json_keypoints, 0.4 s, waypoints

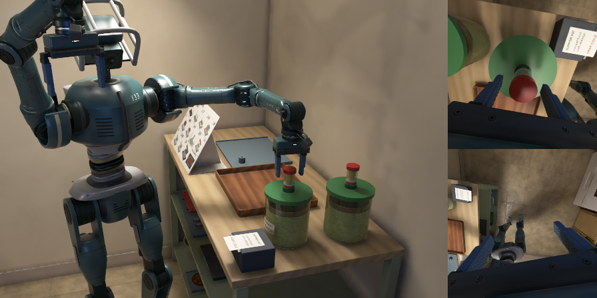R 450 -258 1474, 0 0 -100, 0 -100 0, 110. L 570 370 1110, 1 0 -100, -47 -88 0, 70. Base. Camera 1436 -623 1721, -72 59 -38, 63 77 0
{"right": {"points": [450.1, -257.9, 1593.9, 450.4, -192.7, 1474.0, 450.1, -322.7, 1473.8]}, "left": {"points": [569.1, 370.7, 1230.2, 549.0, 330.7, 1110.1, 591.2, 409.9, 1110.2]}, "base": [0.0, 0.0, 0.000]}

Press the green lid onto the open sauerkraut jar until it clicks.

{"right": {"points": [451.1, -257.8, 1593.4, 451.4, -192.6, 1473.5, 451.1, -322.6, 1473.3]}, "left": {"points": [542.5, 355.0, 1281.4, 522.1, 315.1, 1161.4, 564.3, 394.2, 1161.4]}, "base": [0.1, 0.0, 0.000]}
